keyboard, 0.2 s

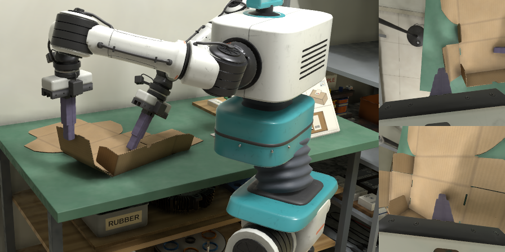R -147 691 1672, -40 86 -32, 55 51 66, 0. L -297 581 1467, 0 100 0, 67 0 74, 0. Base. Camera 707, 1 35 94, 100 -4 0

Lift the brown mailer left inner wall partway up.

L> d22 r13 w24
